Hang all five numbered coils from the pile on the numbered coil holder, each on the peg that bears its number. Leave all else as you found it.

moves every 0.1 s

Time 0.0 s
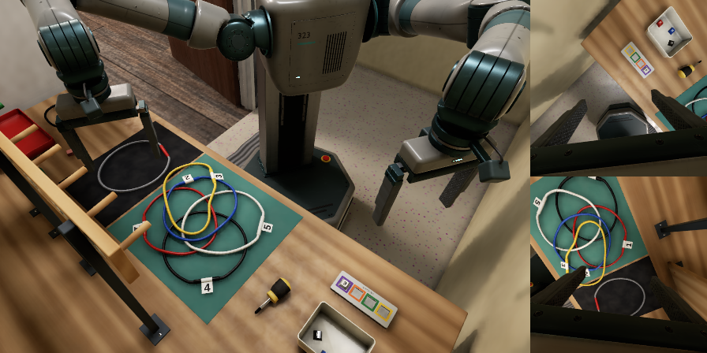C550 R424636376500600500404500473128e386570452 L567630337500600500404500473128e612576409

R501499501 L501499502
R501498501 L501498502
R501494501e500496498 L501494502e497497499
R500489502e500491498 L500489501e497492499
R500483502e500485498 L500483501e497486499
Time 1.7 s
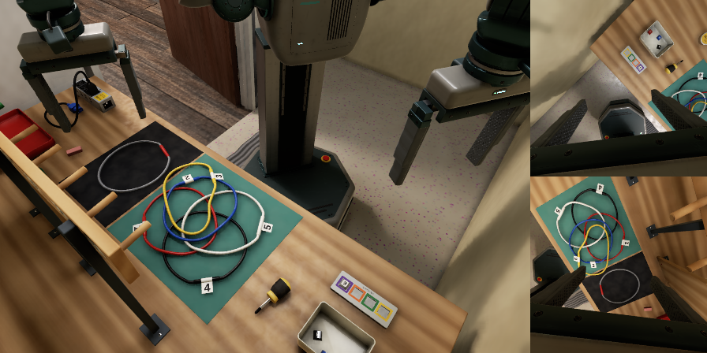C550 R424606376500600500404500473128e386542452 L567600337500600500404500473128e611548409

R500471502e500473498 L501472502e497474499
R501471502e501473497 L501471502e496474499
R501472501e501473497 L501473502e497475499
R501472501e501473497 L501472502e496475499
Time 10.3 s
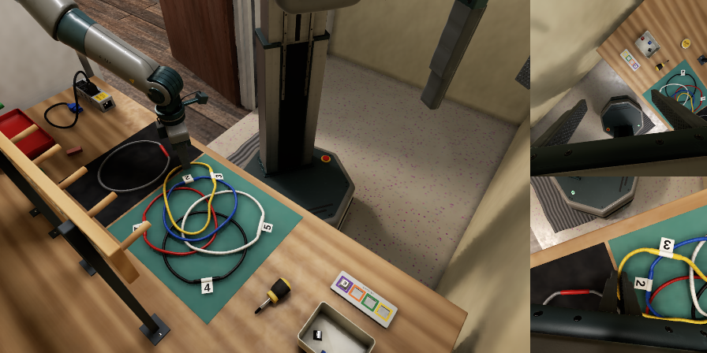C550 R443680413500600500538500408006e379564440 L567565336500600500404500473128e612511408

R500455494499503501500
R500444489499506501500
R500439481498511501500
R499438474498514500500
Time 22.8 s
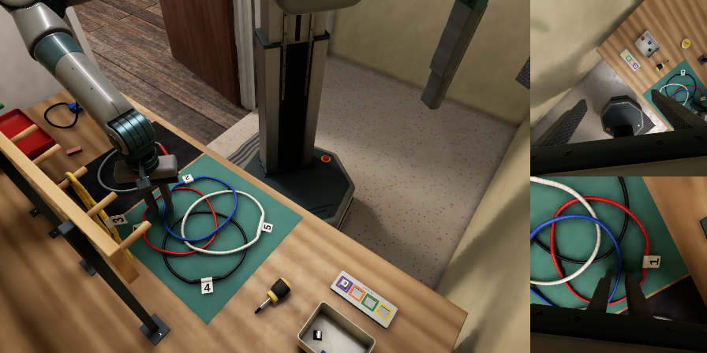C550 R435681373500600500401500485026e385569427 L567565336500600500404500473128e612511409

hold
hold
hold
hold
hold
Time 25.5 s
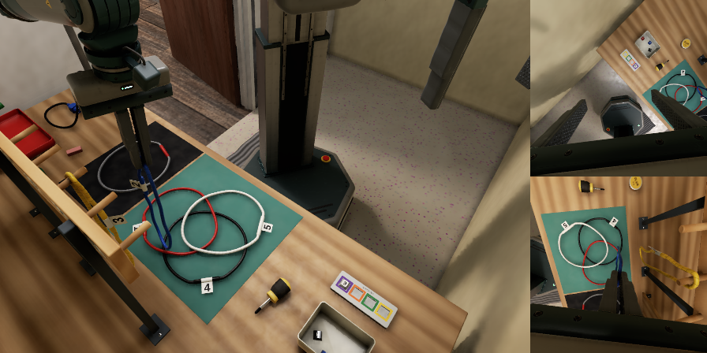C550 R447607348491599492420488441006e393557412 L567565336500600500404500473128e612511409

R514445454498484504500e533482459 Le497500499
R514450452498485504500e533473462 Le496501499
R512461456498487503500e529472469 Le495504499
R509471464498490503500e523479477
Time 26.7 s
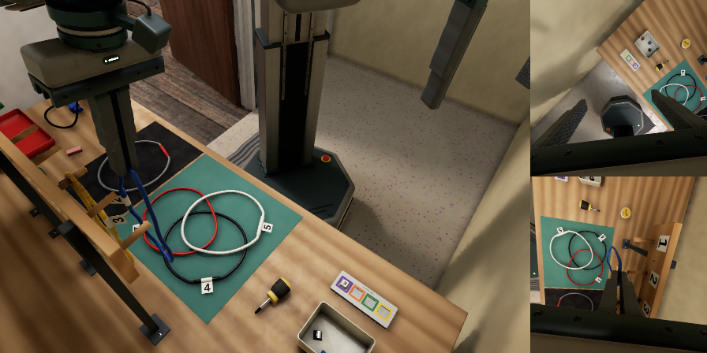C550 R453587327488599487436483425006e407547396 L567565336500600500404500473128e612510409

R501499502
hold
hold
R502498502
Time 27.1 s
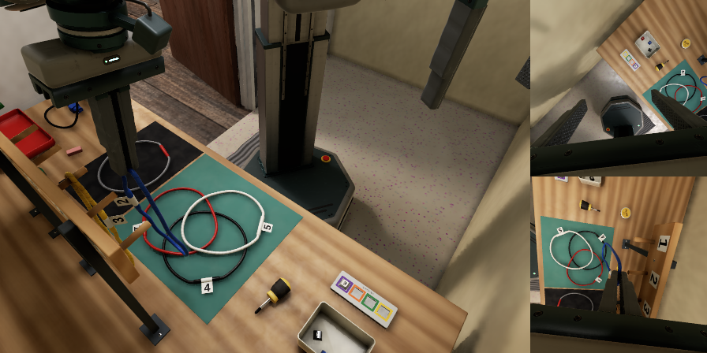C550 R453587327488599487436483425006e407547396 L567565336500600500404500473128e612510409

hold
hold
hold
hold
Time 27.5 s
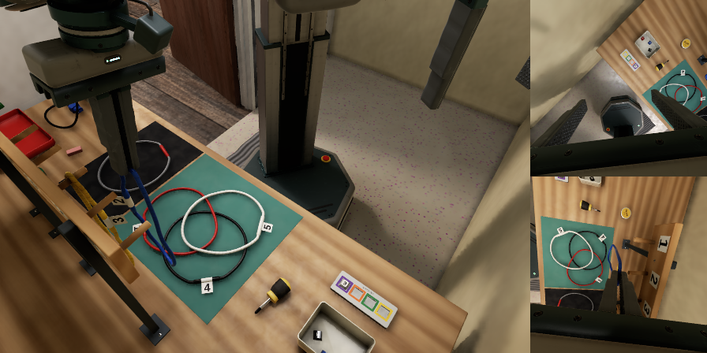C550 R453587327488599487436483425006e407547396 L567565336500600500404500473128e612510409

hold
hold
hold
hold
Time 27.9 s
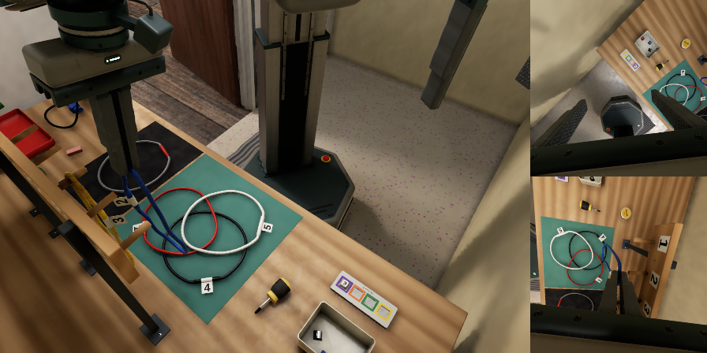C550 R453587327488599487436483425006e407547396 L567565336500600500404500473128e612510409

hold
hold
hold
hold
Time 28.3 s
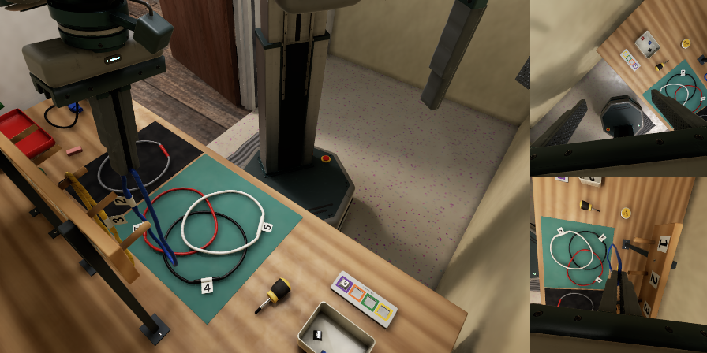C550 R453587327488599487436483425006e407547396 L567565336500600500404500473128e612510409

hold
hold
hold
hold
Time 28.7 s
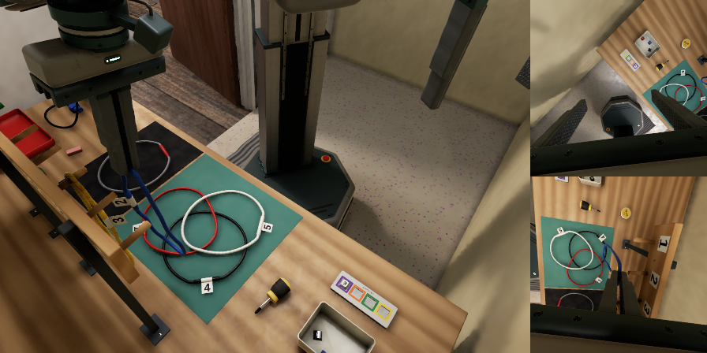C550 R453587327488599487436483425006e407547396 L567565336500600500404500473128e612510409

hold
hold
hold
hold
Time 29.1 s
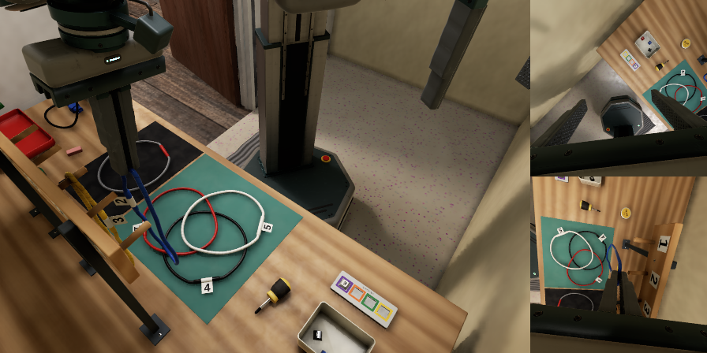C550 R453587327488599487436483425006e407547396 L567565336500600500404500473128e612510409

R493499493
R485500485
R479503478
R478506477
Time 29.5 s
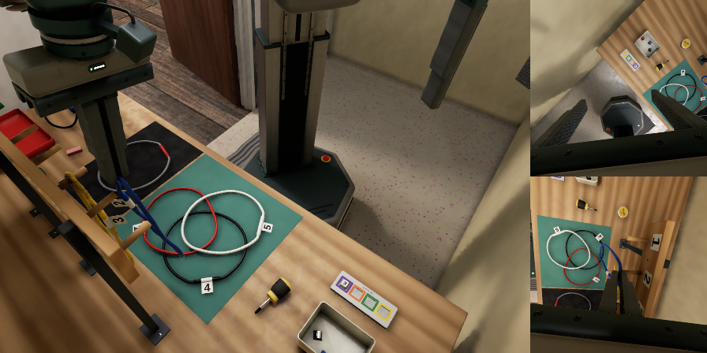C550 R449587323489599488436483425006e407547396 L567565337500600500404500473128e612510409

R482511482
R488514489
R495512495
R498506499
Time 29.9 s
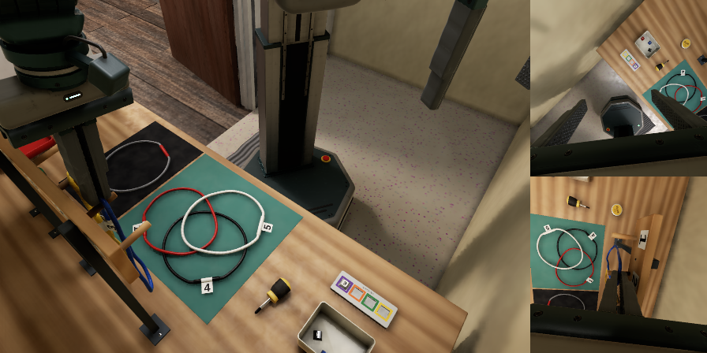C550 R444592317489599488436483425006e408549395 L567565336500600500404500473128e612510409

hold
hold
hold
hold
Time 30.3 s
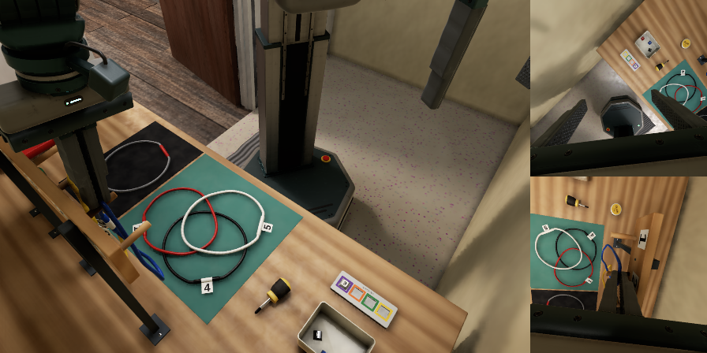C550 R444592317488598487436483425006e408549395 L567565336500600500404500473128e612510409

hold
hold
hold
R501498502500500500512
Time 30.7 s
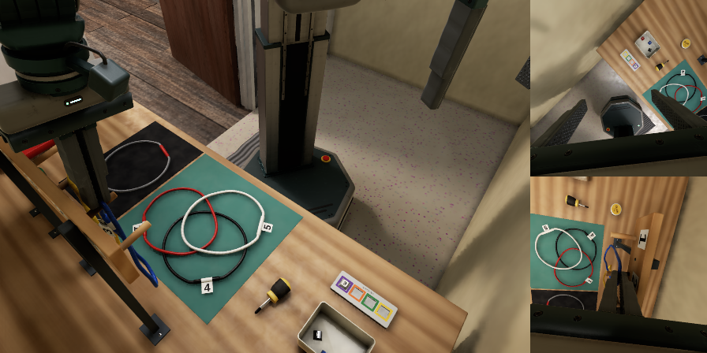C550 R444593317488599487436483425006e408549395 L567565336500600500404500473128e612510409

hold
hold
hold
R501499501
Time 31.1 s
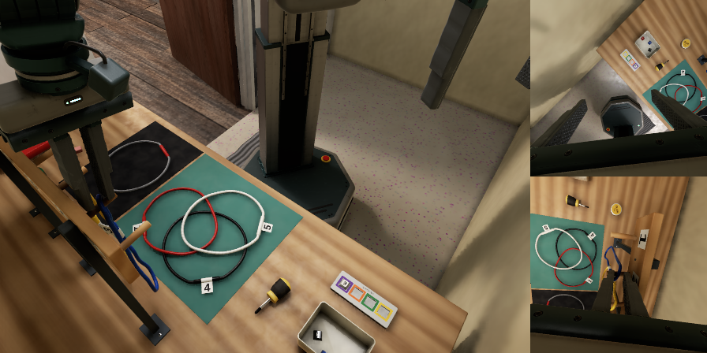C550 R444592317488599487436483425018e408549395 L567565336500600500404500473128e612510409

hold
hold
hold
hold
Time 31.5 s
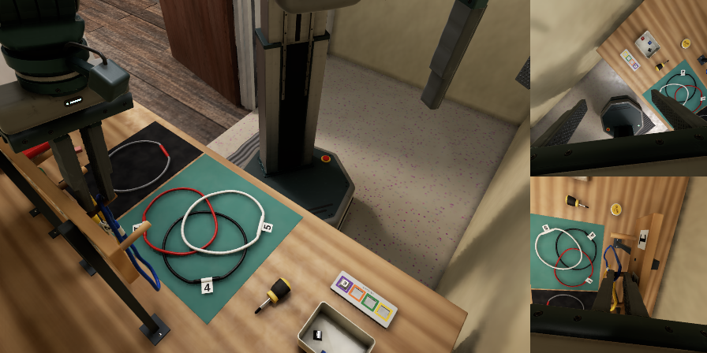C550 R444593317488599487436483425018e408549395 L567565336500600500404500473128e612510409

hold
hold
hold
hold
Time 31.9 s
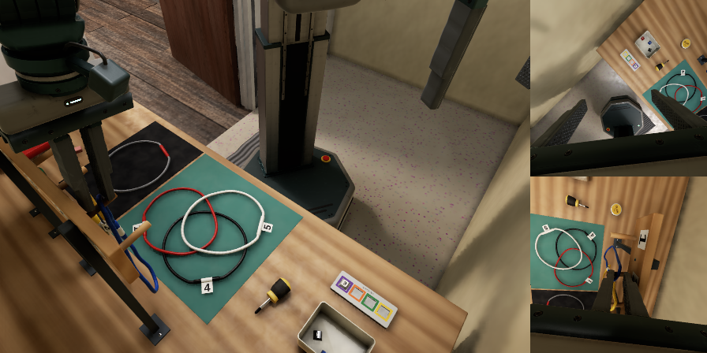C550 R444593317488599487436483425018e408549395 L567565336500600500404500473128e612510409

hold
hold
hold
R505488507500499500500
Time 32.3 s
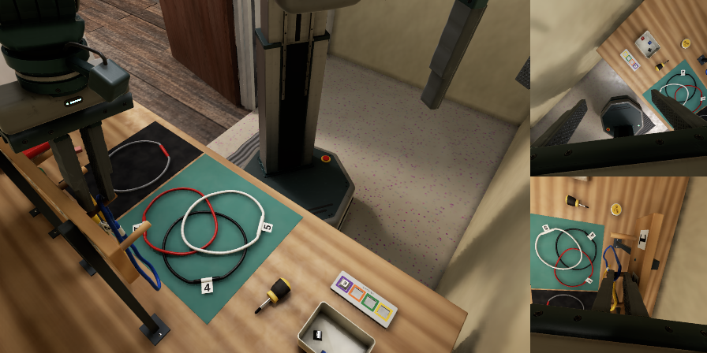C550 R444593317488599487436483425018e408549395 L567565336500600500404500473128e612510409

R511480514500497500500
R523483527501493499500
R533497537502489499500
R535521538503486499500e495509505
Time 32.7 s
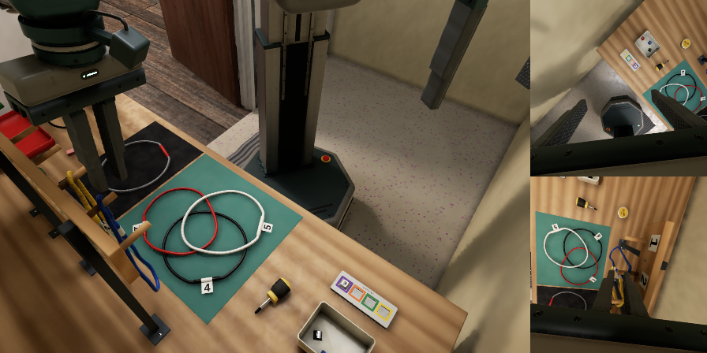C550 R450588324490599487441484421018e407548396 L567565336500600500404500473128e612510409

R531542532504484499500e495515505
R526557524505484499500e496519504
R522564519505484498500
R521566517504484498500
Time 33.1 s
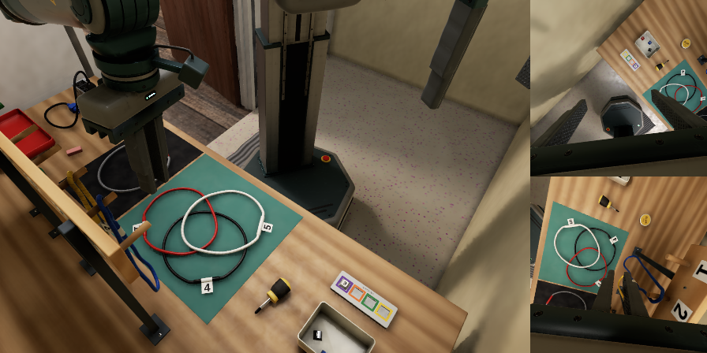C550 R459605332493599490456488411018e405553398 L567565336500600500404500473128e612510409

R520567516504484498500
R520567516503484498500
R520567515503485498500
R520567515503485499500
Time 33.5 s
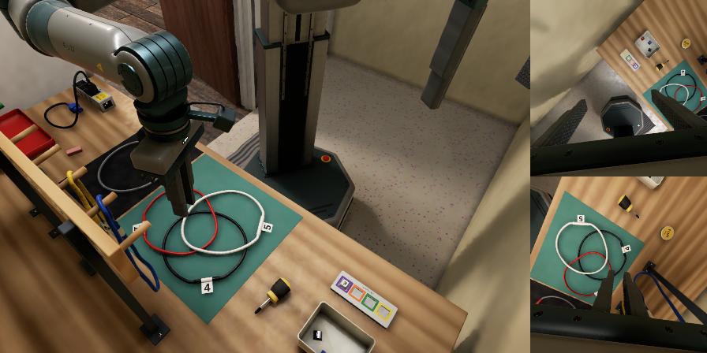C550 R465627337496600493473492404018e405562399 L567565337500600500404500473128e612510409

R519566515503485499500e510524495
R519566515503485499500e511525495
R518567514503485498500e512525495
R516567513503485498500
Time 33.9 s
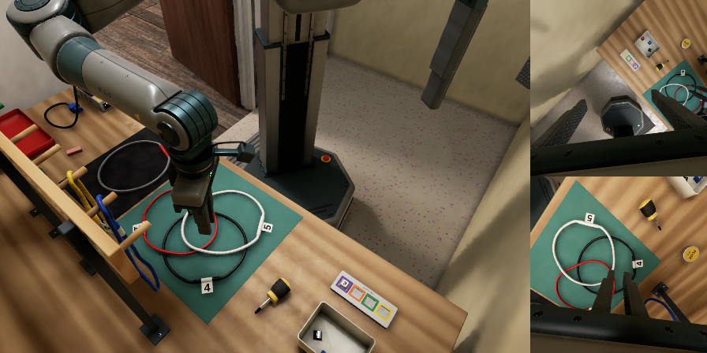C550 R472650341498600497490497401018e408570397 L567565336500600500404500473128e612510409

R512565511503485498500
R509555508502487499500
R505543505501490499500
R503525503
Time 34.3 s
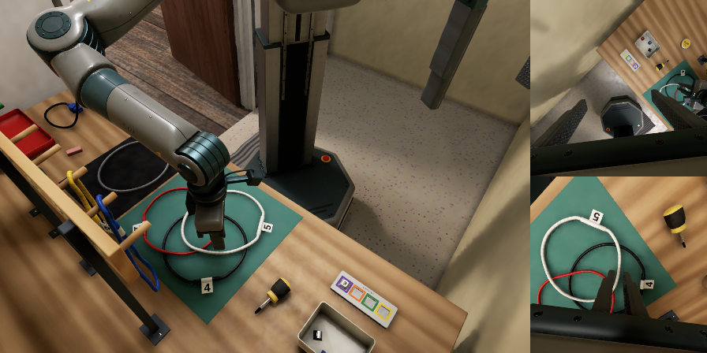C550 R475670344500600500505500400018e412578396 L567565336500600500404500473128e612510409

R501512502500497500500
hold
hold
hold
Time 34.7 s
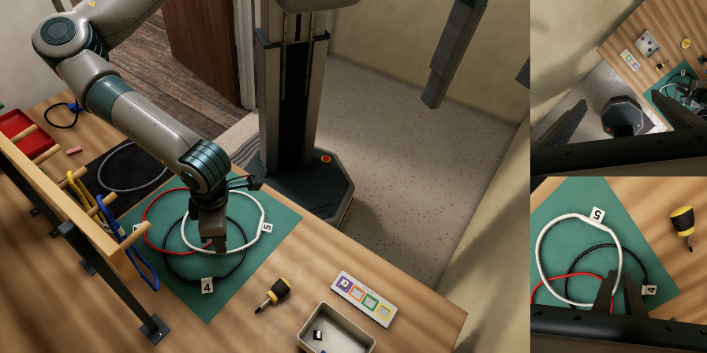C550 R475673344500600500508500400018e413580396 L567565337500600500404500473128e612510409

R500508500500500500508
R500518500
R500524500
R501523501
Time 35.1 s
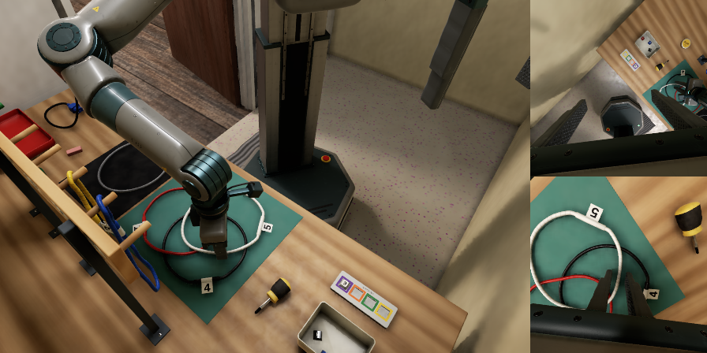C550 R475679344500600501508501400026e414582396 L567565336500600500404500473128e612510409

R500515501
hold
hold
hold
hold
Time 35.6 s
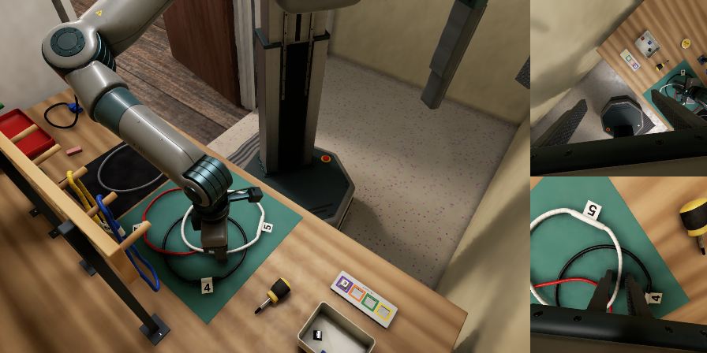C550 R475682344500600500508500400026e415584396 L567565336500600500404500473128e612510409

hold
R500499501
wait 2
R500499501500500500474
hold
R500499501
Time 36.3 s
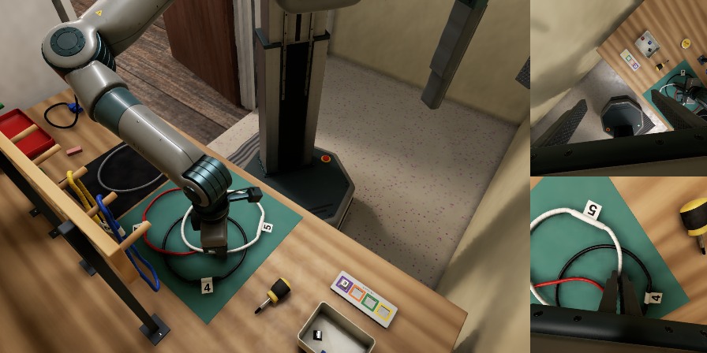C550 R475682344500600500508500400006e415584396 L567565336500600500404500473128e612510409

hold
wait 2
R500485501
R498469501500501500500
R494450503499503500500
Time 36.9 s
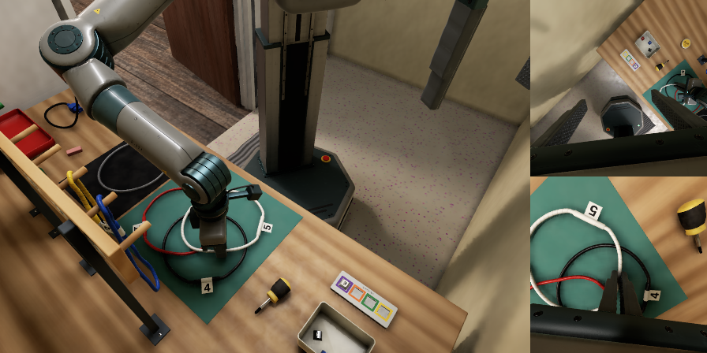C550 R475680343500600500508500400006e414582396 L567565336500600500404500473128e612510409

R488439506499506501500e480471507
R480433510498509501500e475467512
R473433512498512501500e472467517
R469434514498513501500e470468522
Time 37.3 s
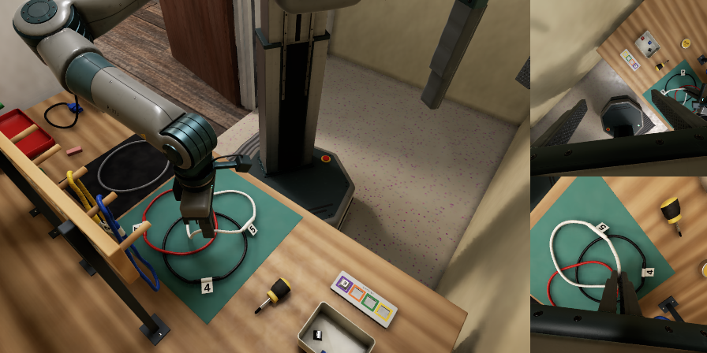C550 R469658346499600497499497400006e405572401 L567565337500600500404500473128e612510409

R467435514498514501500
R466435515498515501500
R465435515497515501500
R465435515497515501500
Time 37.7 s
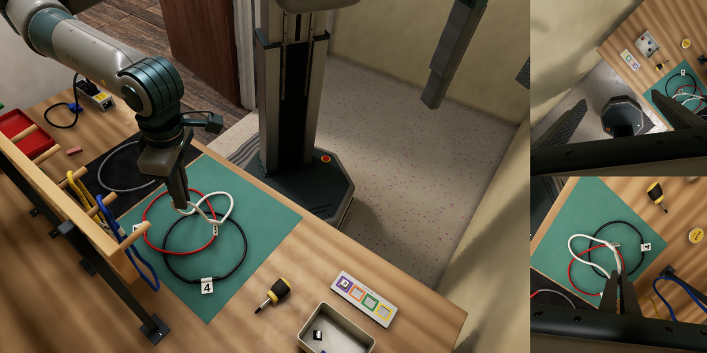C550 R457637350498600494482494402006e395562410 L567565336500600500404500473128e612510409

R465435515497515501500
R464437515498515501500
R462438515498515502500
R458440515497515502500
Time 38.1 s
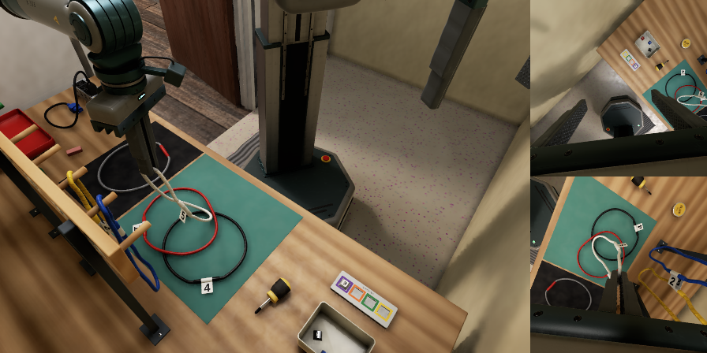C550 R447619354496600492468491406006e388555420 L567565337500600500404500473128e612510409

R455443515497515502500
R450447516497515501500
R447451516497516501500
R443456516497516501500
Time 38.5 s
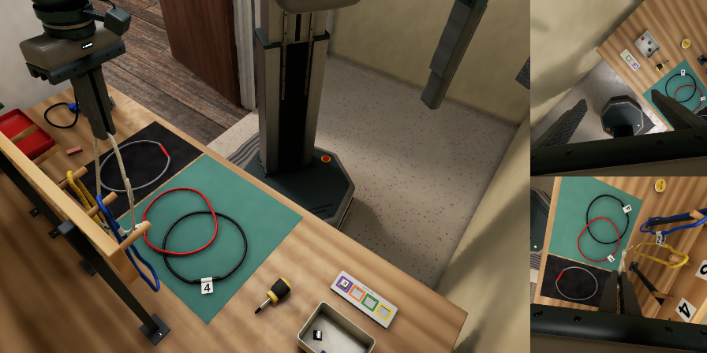C550 R431600359493599489452487413006e382550431 L567565336500600500404500473128e612510409

R442461515497515502500
R449470513497512502500
R460478510498509502500
R476487506499506501500
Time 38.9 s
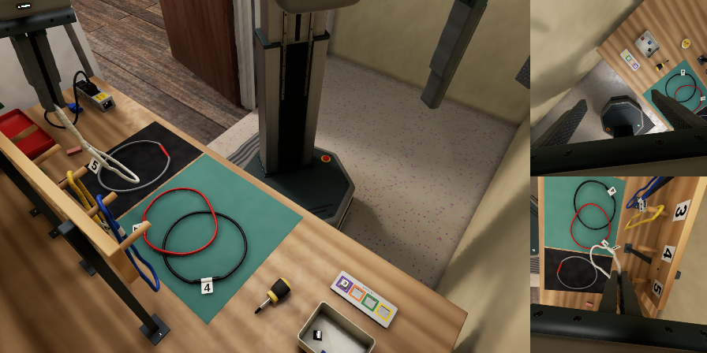C550 R413589363490599487439484422006e378547442 L567565337500600500404500473128e612511409

R489493504
hold
hold
hold
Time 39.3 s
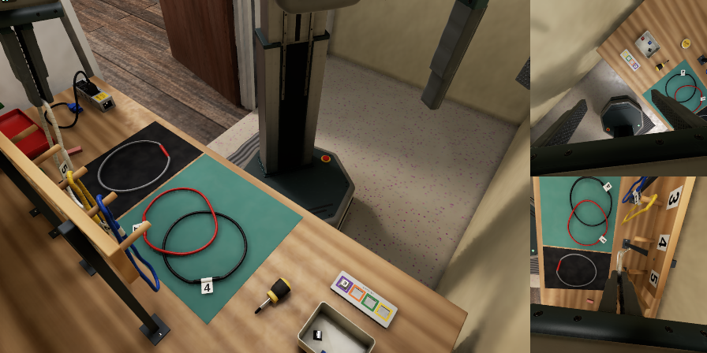C550 R409586364489599487436483425006e378547443 L567565336500600500404500473128e612511409

hold
hold
hold
hold
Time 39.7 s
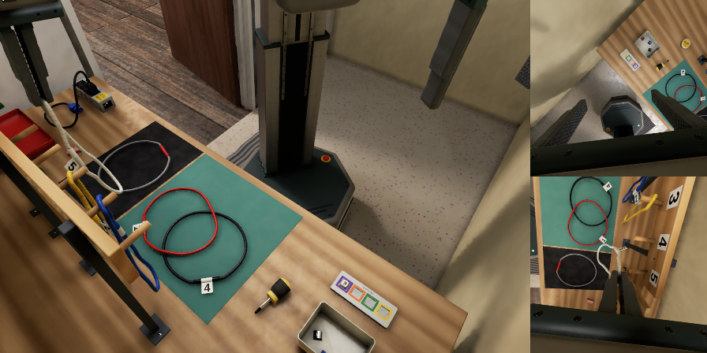C550 R409586364489599487436483425006e378547443 L567565337500600500404500473128e612511409

hold
hold
hold
hold
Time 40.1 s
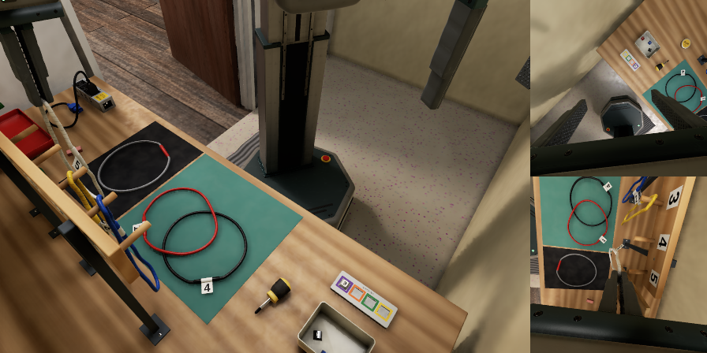C550 R409586364489599487436483425006e378547443 L567565336500600500404500473128e612511409

hold
hold
hold
hold
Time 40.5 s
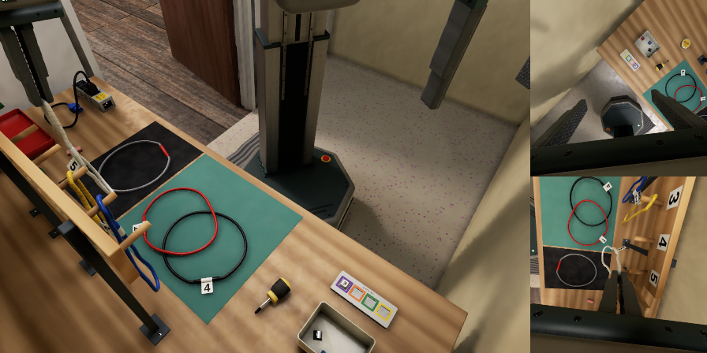C550 R409586364489599487436483425006e378547443 L567565336500600500404500473128e612511409

hold
hold
hold
hold
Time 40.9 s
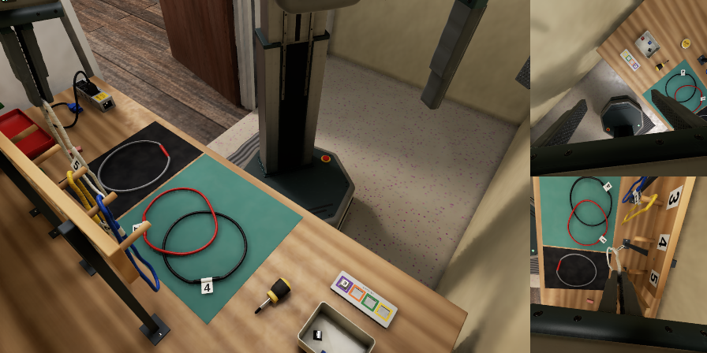C550 R409586364489599487436483425006e378547443 L567565336500600500404500473128e612511409

hold
hold
hold
hold
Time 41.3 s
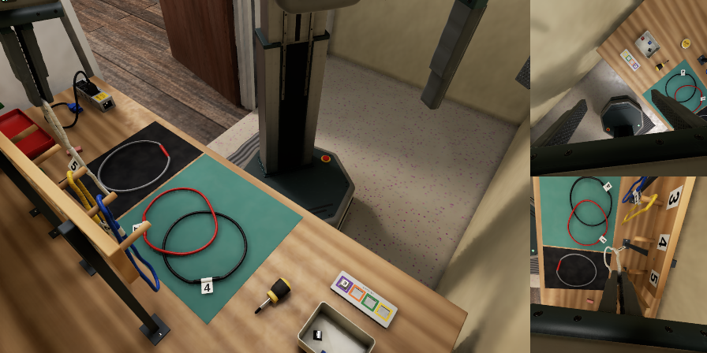C550 R409586364489599487436483425006e378547443 L567565336500600500404500473128e612511409

hold
hold
hold
hold
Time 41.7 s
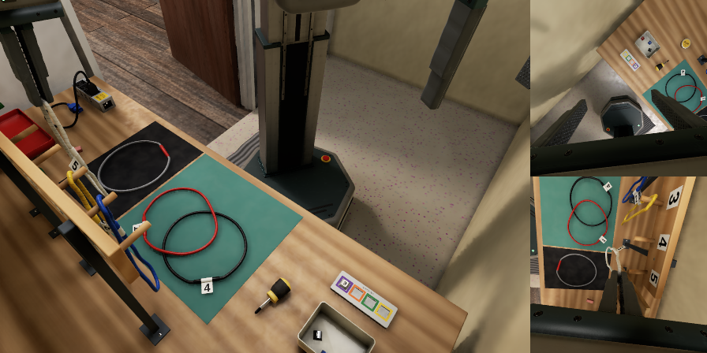C550 R409586364489599487436483425006e378547443 L567565336500600500404500473128e612511409

hold
hold
hold
hold
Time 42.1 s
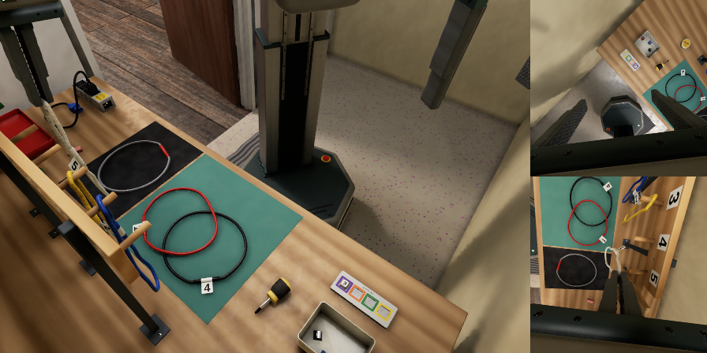C550 R409586364489599487436483425006e378547443 L567565336500600500404500473128e612511409

hold
hold
hold
hold
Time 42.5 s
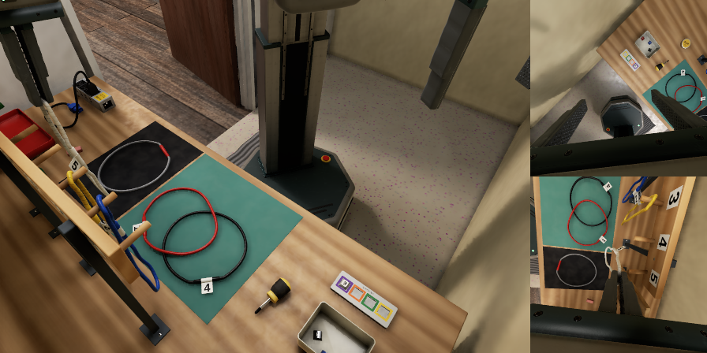C550 R409586364489599487436483425006e378547443 L567565336500600500404500473128e612511409

hold
hold
R493499493
R486500484
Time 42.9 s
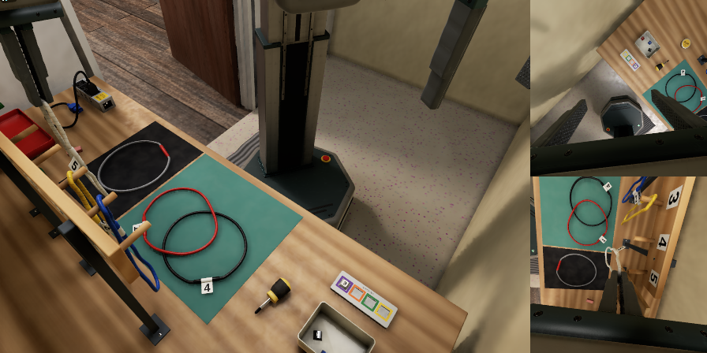C550 R408586363489599487436483425006e378547443 L567565337500600500404500473128e612511409

R481504478
R480508477
R484513482
R489515489
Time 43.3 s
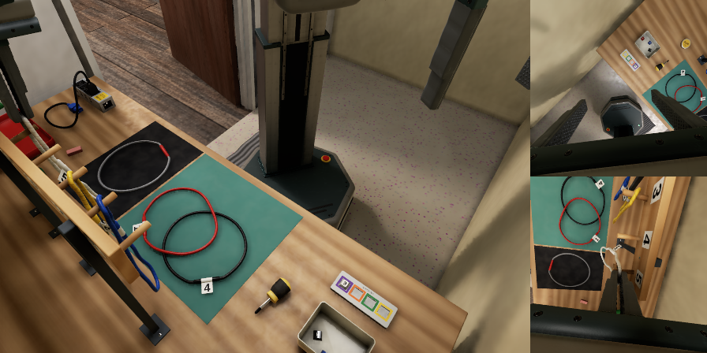C550 R402589356489599488436484425006e379548440 L567565336500600500404500473128e612511409

R495511495
hold
hold
hold
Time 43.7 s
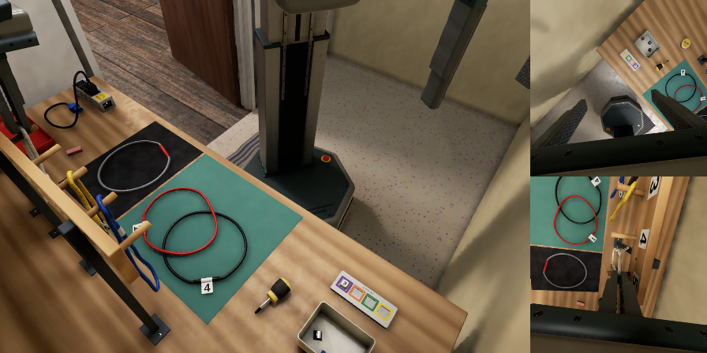C550 R400592354489599487436483425006e379548440 L567565337500600500404500473128e612510409

hold
hold
hold
hold
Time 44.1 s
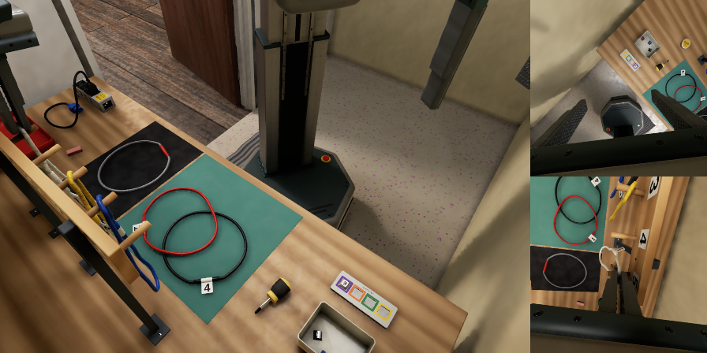C550 R400593354489599487436483425006e379548440 L567565336500600500404500473128e612510409

hold
R501498502500500500512
hold
hold
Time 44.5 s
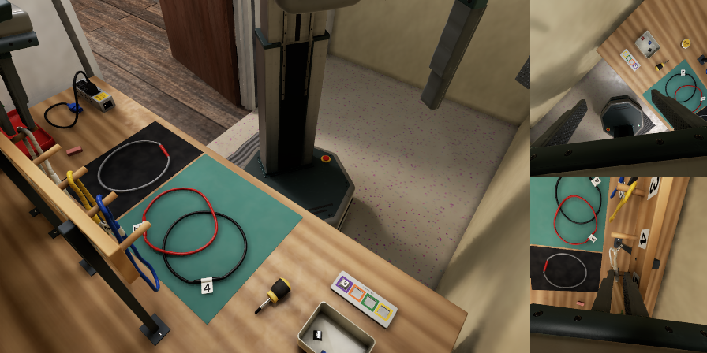C550 R400592354489599487436483425018e379548440 L567565336500600500404500473128e612510409

hold
hold
hold
hold
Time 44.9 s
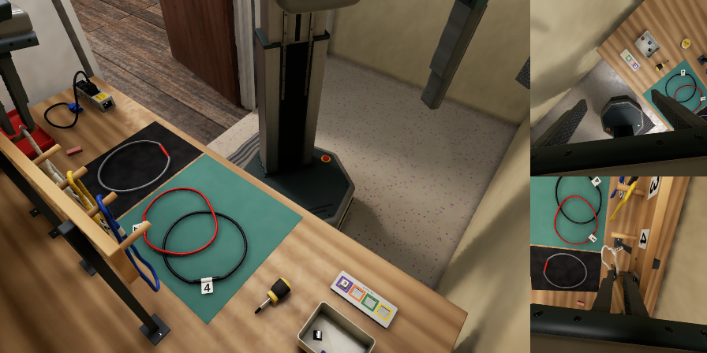C550 R400592354489599487436483425018e379548440 L567565336500600500404500473128e612511409

hold
hold
hold
hold
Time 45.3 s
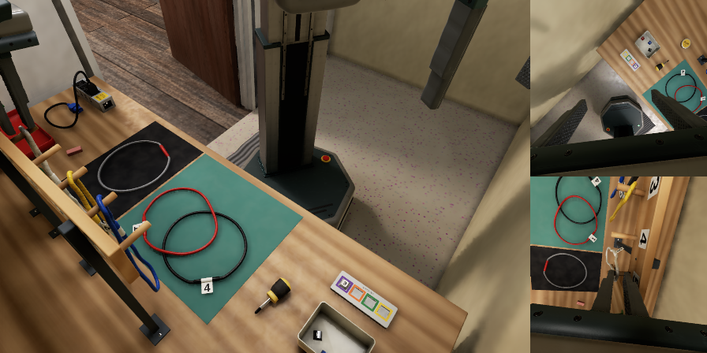C550 R400592354489599487436483425018e379548440 L567565336500600500404500473128e612511409

hold
hold
hold
hold
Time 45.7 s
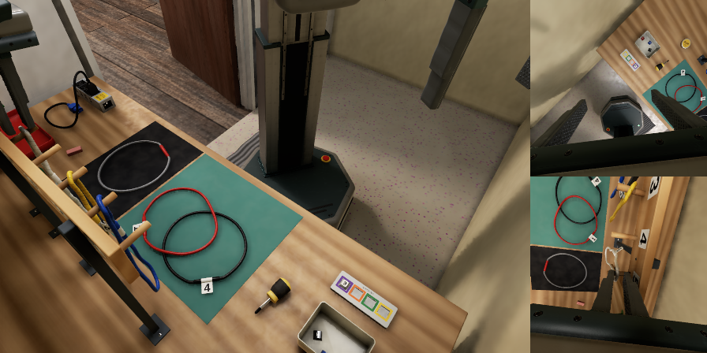C550 R400592354489599487436483425018e379548440 L567565336500600500404500473128e612511409

hold
hold
hold
hold
